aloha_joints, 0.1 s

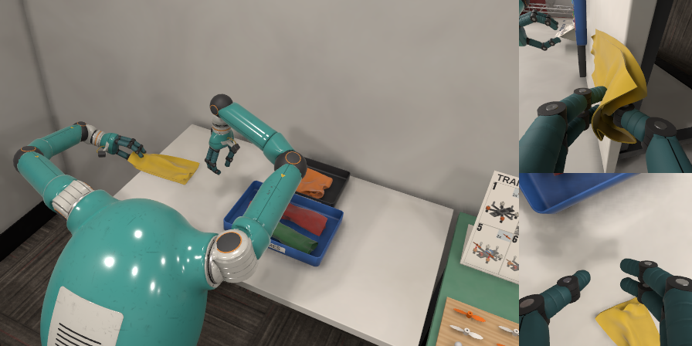R joints 128 36 -67 82 98 -102 -83, 517 23 115, -1 0 -100, -93 36 0, 32, tips 0 -25 145, 12 24 147, -12 24 147. L joints 51 85 -32 68 -13 80 74, 534 372 26, 20 -95 -24, -1 24 -97, 0, tips 0 7 147, 12 -5 147, -12 -7 147. Torso joints 322. Base. Camera -632 -590 1163, 71 29 -64, 42 -91 5
[0.897, 1.480, -0.558, 1.179, -0.222, 1.398, 1.294, 0.00, 0.000, 0.007, 0.147, 0.012, -0.005, 0.147, -0.012, -0.007, 0.147, 2.232, 0.633, -1.170, 1.431, 1.717, -1.782, -1.457, 0.25, 0.000, -0.025, 0.145, 0.012, 0.024, 0.147, -0.012, 0.024, 0.147, 0.322, 0.000, 0.000, 0.000]

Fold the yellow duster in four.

[0.913, 1.545, -0.565, 1.238, -0.264, 1.353, 1.327, 0.00, 0.000, -0.022, 0.128, 0.012, 0.017, 0.135, -0.012, 0.016, 0.135, 2.232, 0.633, -1.170, 1.432, 1.717, -1.782, -1.457, 0.25, 0.000, -0.025, 0.145, 0.012, 0.024, 0.147, -0.012, 0.024, 0.147, 0.322, 0.000, 0.000, 0.000]
